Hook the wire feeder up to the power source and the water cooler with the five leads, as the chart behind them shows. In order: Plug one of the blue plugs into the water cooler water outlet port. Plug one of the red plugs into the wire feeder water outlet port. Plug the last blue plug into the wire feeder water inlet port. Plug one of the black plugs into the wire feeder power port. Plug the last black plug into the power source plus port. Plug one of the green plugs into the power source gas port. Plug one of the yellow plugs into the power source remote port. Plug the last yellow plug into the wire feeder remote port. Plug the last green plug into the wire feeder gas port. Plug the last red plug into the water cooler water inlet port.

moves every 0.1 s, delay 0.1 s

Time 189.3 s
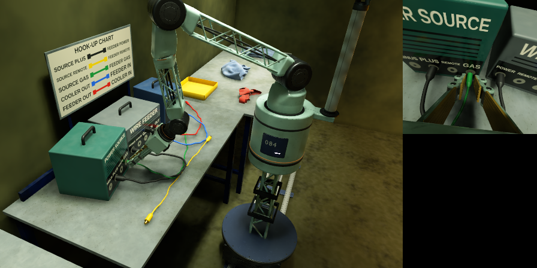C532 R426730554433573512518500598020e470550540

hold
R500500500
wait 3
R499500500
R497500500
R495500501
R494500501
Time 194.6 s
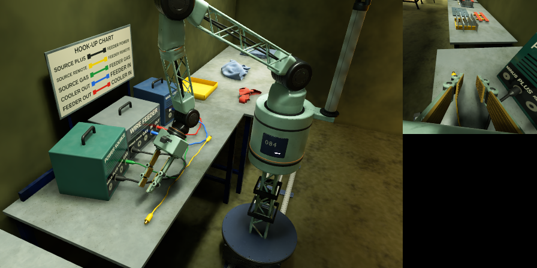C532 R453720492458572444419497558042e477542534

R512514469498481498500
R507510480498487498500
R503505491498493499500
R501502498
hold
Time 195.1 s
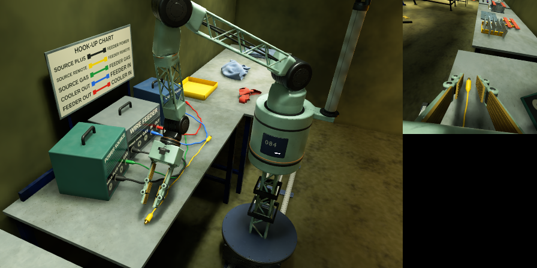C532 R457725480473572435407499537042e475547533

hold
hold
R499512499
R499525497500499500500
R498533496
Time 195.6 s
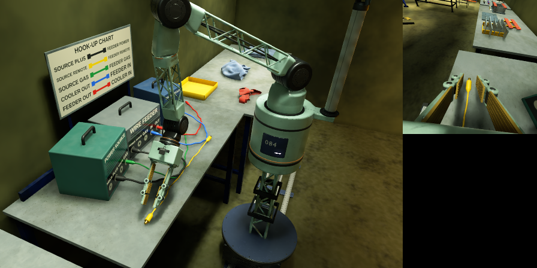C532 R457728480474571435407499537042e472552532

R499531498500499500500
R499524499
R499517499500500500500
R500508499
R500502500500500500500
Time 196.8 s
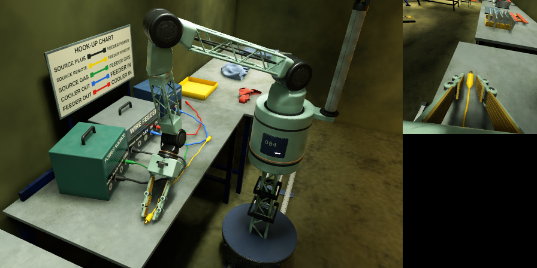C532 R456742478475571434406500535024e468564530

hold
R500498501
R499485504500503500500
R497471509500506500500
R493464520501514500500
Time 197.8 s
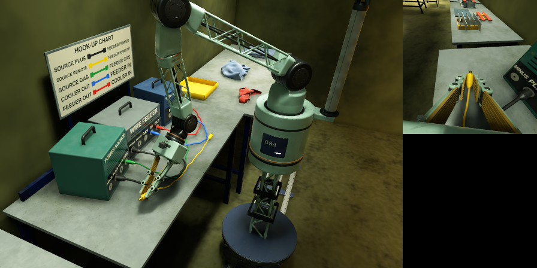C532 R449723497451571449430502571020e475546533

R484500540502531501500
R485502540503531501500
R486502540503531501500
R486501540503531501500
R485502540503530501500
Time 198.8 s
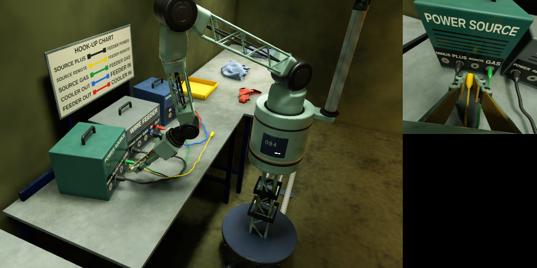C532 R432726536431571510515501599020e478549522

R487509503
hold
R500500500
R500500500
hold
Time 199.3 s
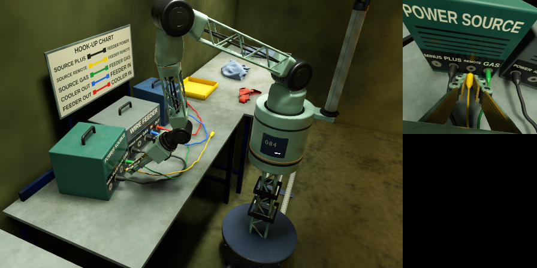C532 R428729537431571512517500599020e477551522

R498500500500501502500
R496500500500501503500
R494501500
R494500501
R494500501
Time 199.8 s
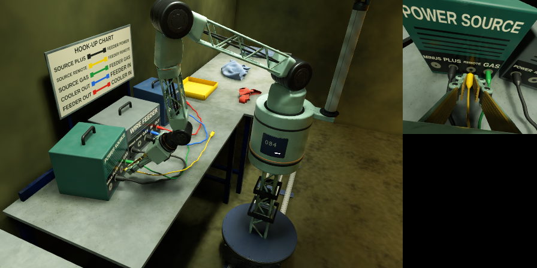C532 R426730538429569513518500598020e476553522

R494500501
R494500501
R495499501
R494500501
R493500501
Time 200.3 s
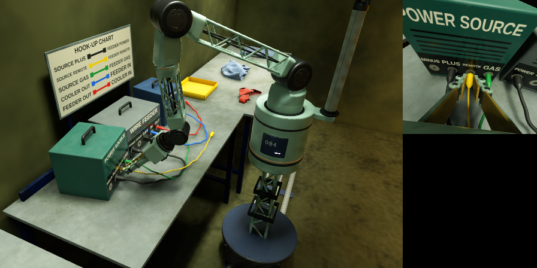C532 R423730538430570513518500598020e476553524

R492500501
R492499501
R490499501
R488500501
R487500501
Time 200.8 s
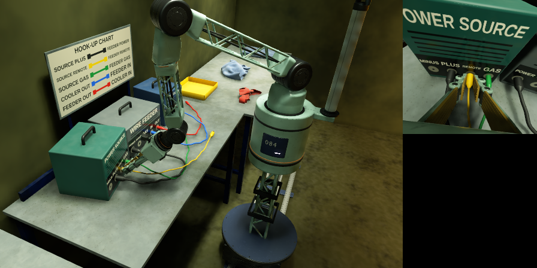C532 R421729539430571513518500598020e475552526

R500500500500500500500
R500500500500500502500
R500501500
hold
hold
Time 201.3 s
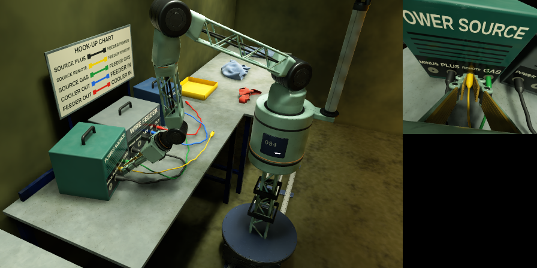C532 R421729539429569512518500598020e475553525

hold
R501500500499500501500
R502500500
hold
hold
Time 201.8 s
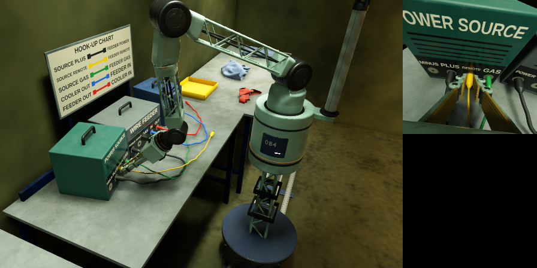C532 R421729539429569512518501598020e475553525

R500500500500500500500
hold
hold
hold
R500500500500500500521
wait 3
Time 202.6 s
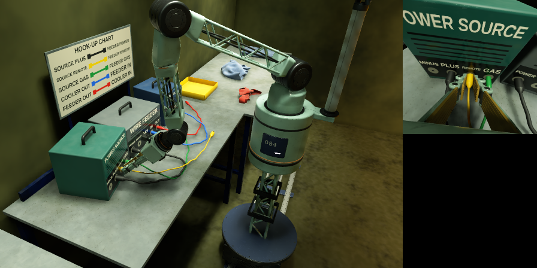C532 R421729539429569513518501598028e475553525

hold
hold
R503495499
R510482498500502499500
R520473500500506499500
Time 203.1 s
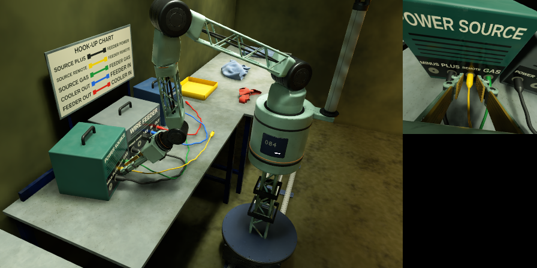C532 R423726538429569513519501598042e477550524

R531472508501514499500
R538479519501521499500
R542489531501525499500
R543497541501525498500
R542500544501524498500
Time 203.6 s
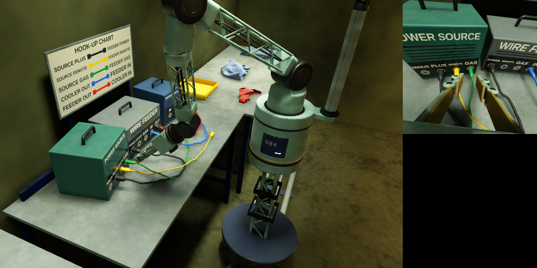C532 R442717550438571534550502586042e487539517

R543500546501523498500
R543500546502523498500
R543501546502524498500
R543501545501524498500
R542501545501523498500
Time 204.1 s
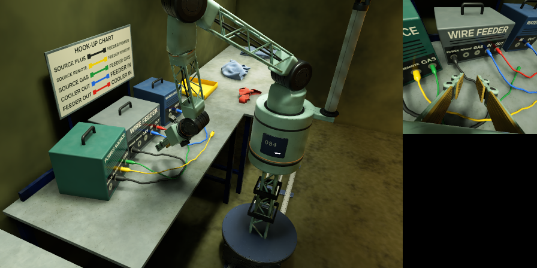C532 R466717573457572554580502560042e486539519

R542501546501523497500
R543501546501523497500
R543500546500524498500
R542500545500523498500
R541500543500522498500
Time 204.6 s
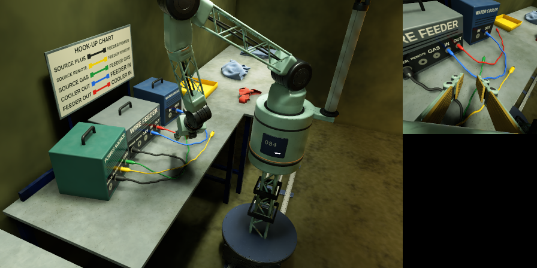C532 R489717597483574565597501524042e480539532

R537501539500520498500
R530501531500516498500
R520500521501511498500
R510500510501506499500
hold
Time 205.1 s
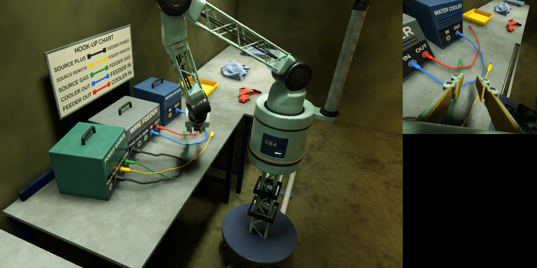C532 R502717610499575566600500501042e475539545

hold
hold
B497500500
B487499500
B475499500
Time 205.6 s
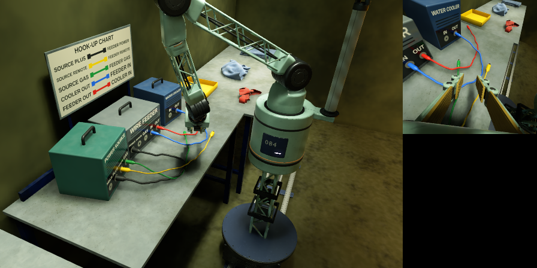C532 R503717612500574567600500501042e475540547

B468500500
B472500500
B486500500
hold
hold
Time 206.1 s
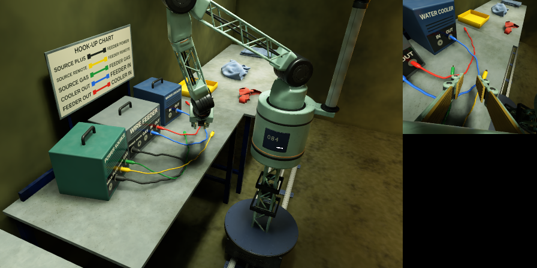C532 R507717622500575567600500501042e480539557

hold
hold
hold
hold
R511501512500506500500
R523503525499513500500
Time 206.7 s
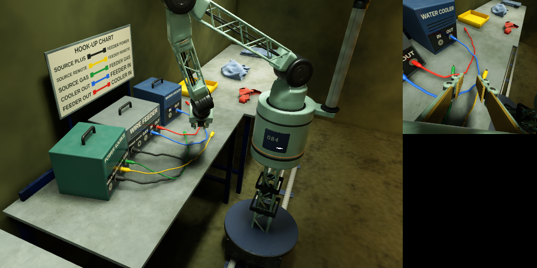C532 R509717623502574567600500497042e479540558

R531509536499518500500
R535514538499520500500
R529517531499517500500
R520516522499512500500
R510510510500506500500
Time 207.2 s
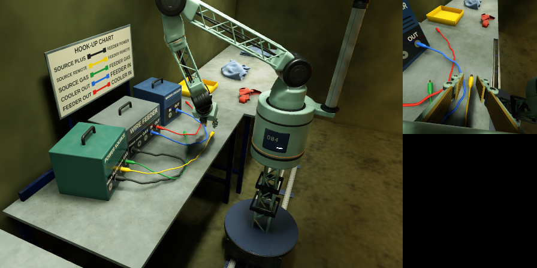C532 R524724639521576562595500468042e469548583

hold
hold
hold
R502513505500498499487
R504526508500496499500
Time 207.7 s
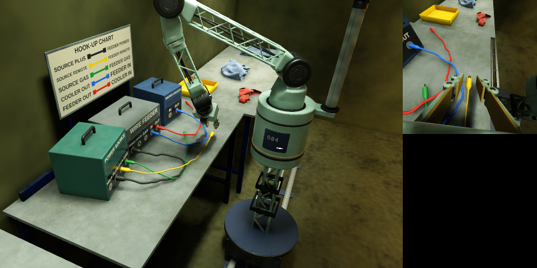C532 R525727640521576562595500467039e467552585

R503530507
R503525502
R504517499
R505512498
R504510498
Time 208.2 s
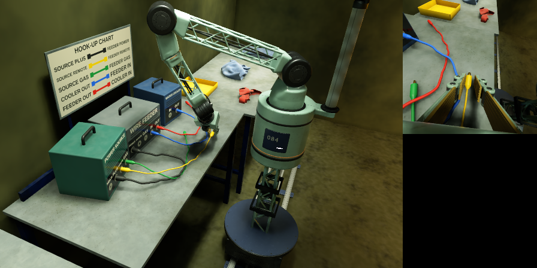C532 R527739642521575563595499470029e461568584

R502510499
R500507500
hold
hold
hold
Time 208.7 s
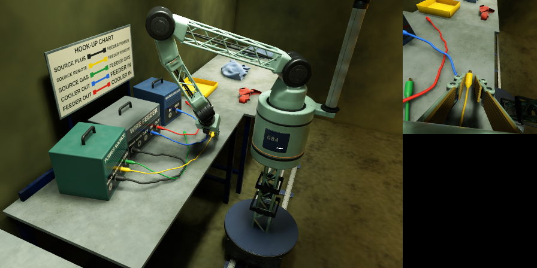C532 R528742642520575563595500470029e460571584

R500500500500499500471
hold
R500500500500500500500
hold
R499497500
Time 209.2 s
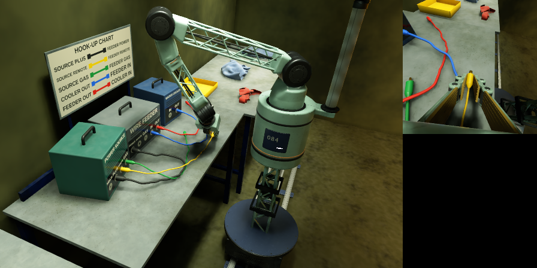C532 R528742642520575563596499470020e460572584

R495485498500499500500
R488471494500496500500
R476464485500489500500
R465464477501483500500
R457472470502478500500
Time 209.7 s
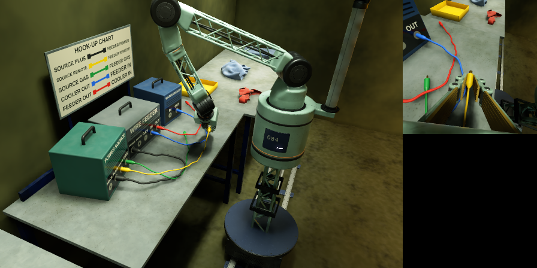C532 R518727636510576564599499485020e468552576

R452481466502475500500
R450491464501472501500
R450496463500471501500
R450500463500471502500
R449501463499471502500
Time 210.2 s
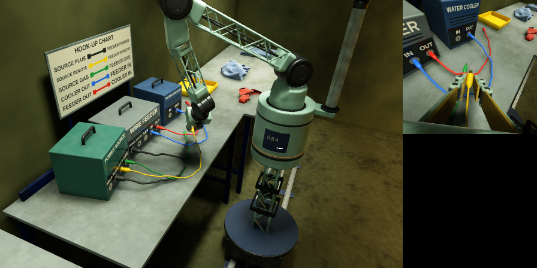C532 R492722618480575563595498532020e477545555

R449502463499470502500
R449501463499470501500
R448501462498470502500
R448502463498471502500
R448503465498471501500
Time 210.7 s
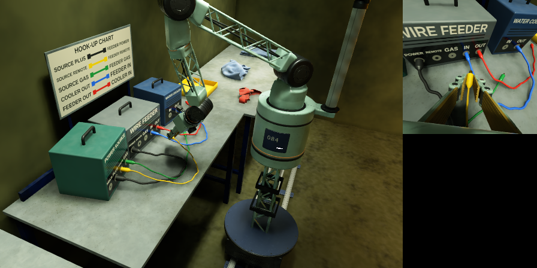C532 R464722599452575545567498575020e478544552

R450505468498473501500
R456507478497479501500
R463510489497486501500
R471514499498491501500
R477515504
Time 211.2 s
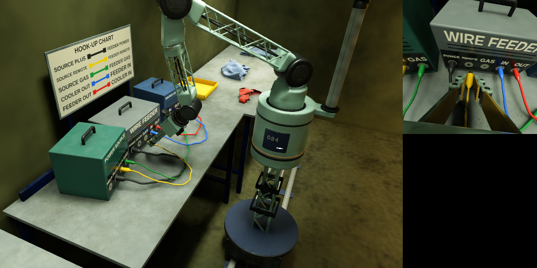C532 R442727590441576528541498591020e474546562

R487510503
R496504501
hold
hold
hold
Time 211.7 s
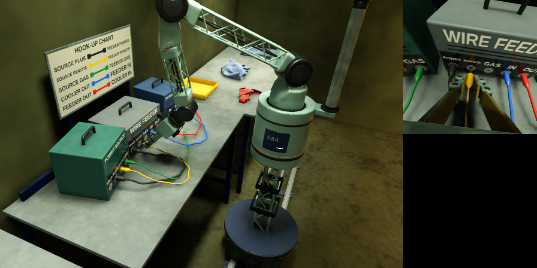C532 R439729591439575526539500592020e472549565

hold
hold
R500500499
hold
hold
hold
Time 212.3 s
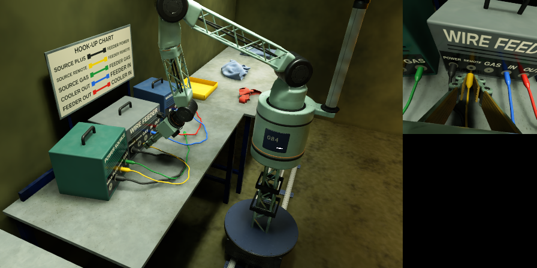C532 R439729591440575526539500592020e472549564

R500500500500499501500
R499500501500499503500
R498500501501498504500
R498501501502498504500
R497501501501499504500
R496500502
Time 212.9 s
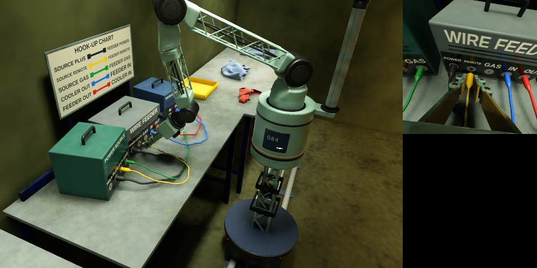C532 R438729591435572525537500593020e470553564

R495500503
R495500502
R494500502
R495500502
R494499503
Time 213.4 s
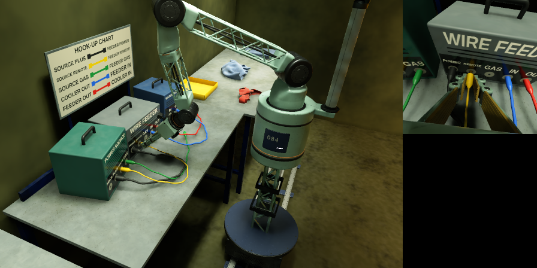C532 R436730592435571526537500593021e470553566

R493500502
R493500503
R493500502
R492500503
R490500503
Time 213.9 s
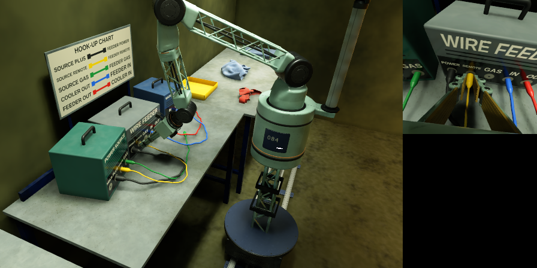C532 R434729593435572525537500593020e470552568

R489500504
R489500504
R500500500500500501500
hold
hold
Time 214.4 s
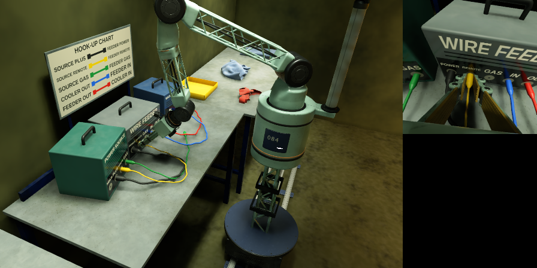C532 R433729594435572525537501593020e469552569

hold
R500500500
hold
hold
R501500499501500501500
R502500499
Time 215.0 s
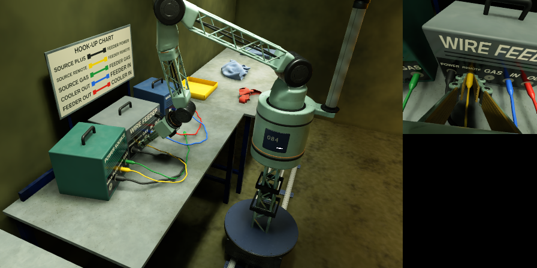C532 R433730594434571525537501593020e469553568

hold
hold
R500500500500500500500
hold
hold
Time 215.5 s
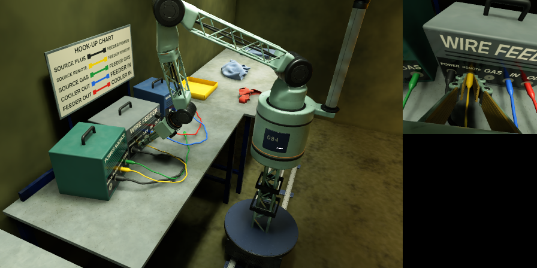C532 R433730594434570526537500593020e469554567

hold
R500500500500500500517
hold
hold
hold
hold
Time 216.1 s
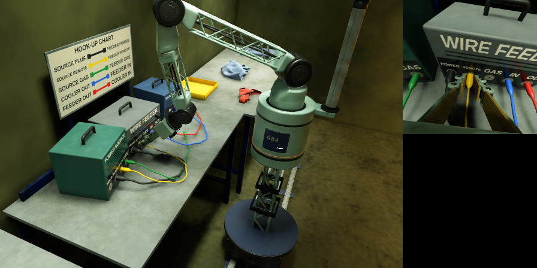C532 R433730594434570527537500593037e469554567

hold
R501498500
R507487497499500499500
R516474495499502499500
R528470503500510499500
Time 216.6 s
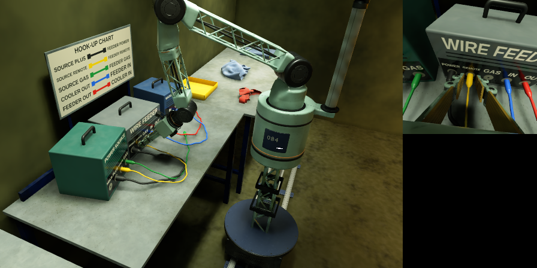C532 R436724593435571526538501592038e472547566

R538476515500518498500
R542487530500524498500
R544495541500526498500
R543501546500527498500
R543502548501527498500
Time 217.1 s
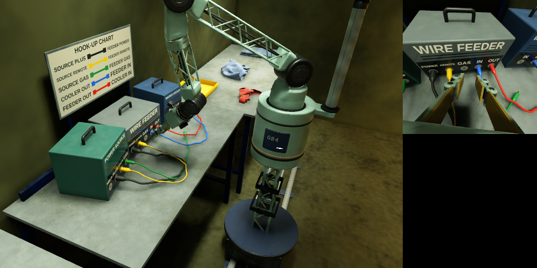C532 R458717608451573546570502571038e478539563

R543502549501527498500
R542505548500528497500
R541509546500527497500
R539514542500526497500
R531516534501521498500
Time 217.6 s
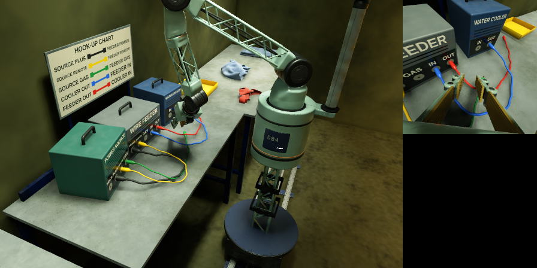C532 R480721632478576561595502532038e474541576

R523515525501516498500
R513509513501509499500
R505503505500504499500
hold
hold
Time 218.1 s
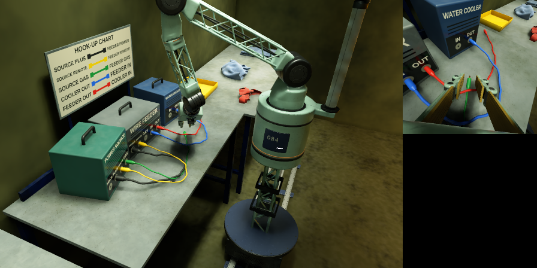C532 R487725638488576564598501518038e471545581

hold
R500501500
hold
R500501501
hold
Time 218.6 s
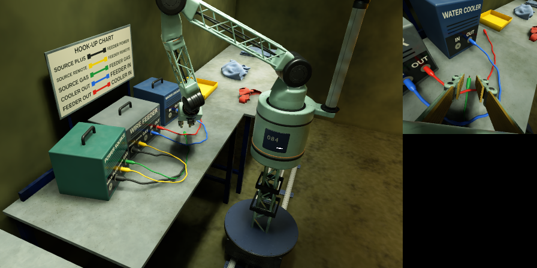C532 R487725639488576564598500518038e471546581

hold
hold
R498513505501501500487
R496526509502502500500
R496531508
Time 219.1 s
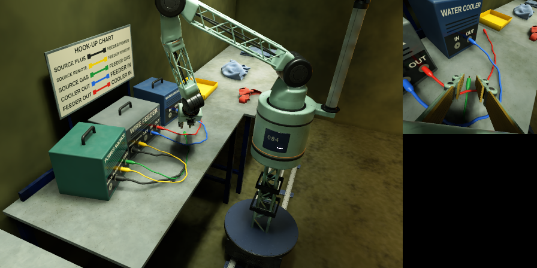C532 R486731641489575565599500516035e467552583

R500525503
R505516501
R508509501
R512503501499500500500
R513500502
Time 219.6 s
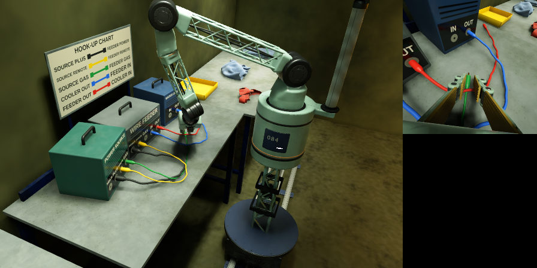C532 R489738642490575566599500516025e463562583

R513500503
R513500503
R513500502
R513501502
R514501503
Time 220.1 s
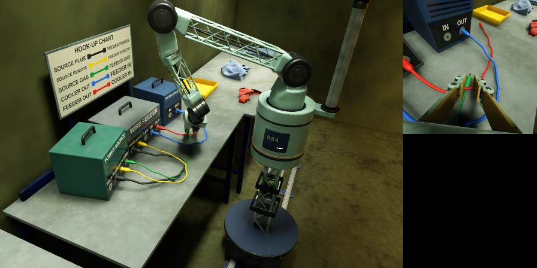C532 R496738643489575565599500516025e462565584

R512500503
R503500501
R494500499
R489502498
R488503498
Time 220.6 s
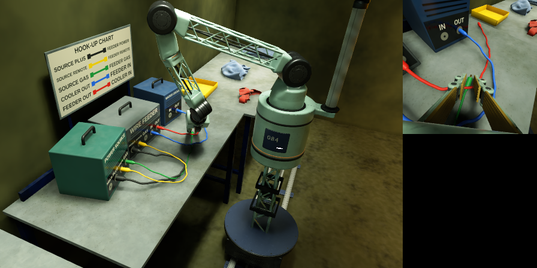C532 R496739643490575565599500516025e462565584

R492506498
R497509499
R500507500
hold
hold
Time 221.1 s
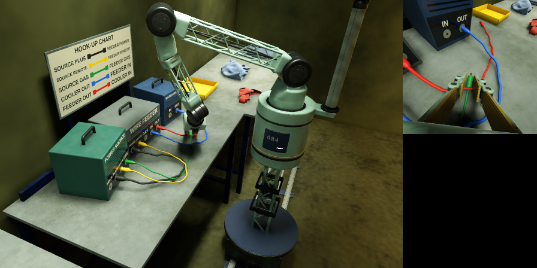C532 R494741643490575566599499516025e461568583

hold
hold
hold
hold
R500501497
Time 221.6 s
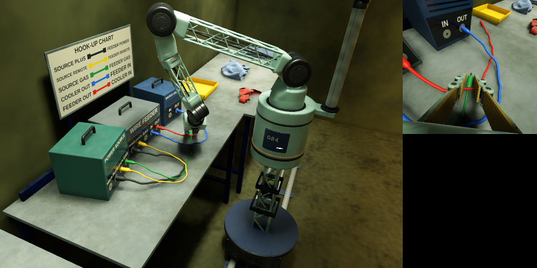C532 R494741643490575565599500516025e461568583

R501501494
hold
hold
R500500500
hold
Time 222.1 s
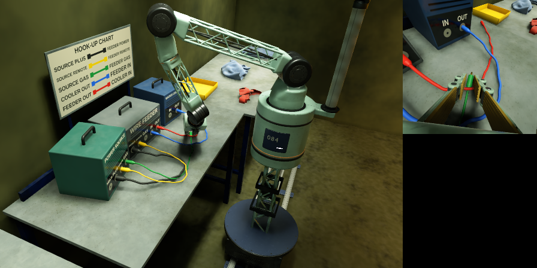C532 R495742641490575565599500516025e461568581

hold
hold
R500501500500500500490
R500500500500500500490
R500500500500500500490
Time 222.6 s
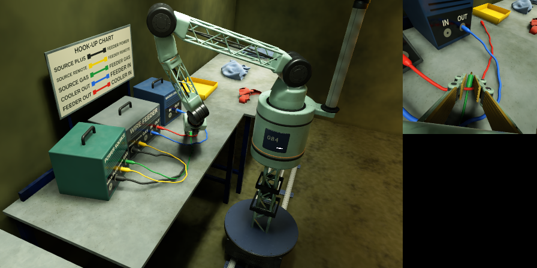C532 R495742641490575565599500516018e461568581

R500500500500500500491
R500500500500500500491
R500500500500500500491
R500500500500500501492
R496491496500498501500
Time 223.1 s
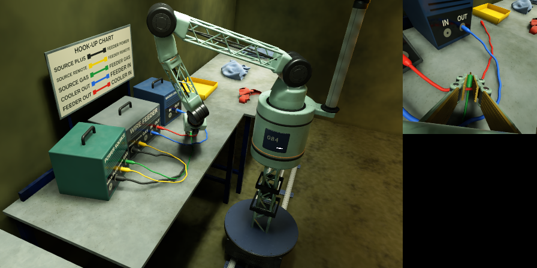C532 R494742641490575565599500515016e461568581

R491478490500495500500
R487472478500489500500
R485476465500482500500
R480483454501477500500
R474487451501475501500
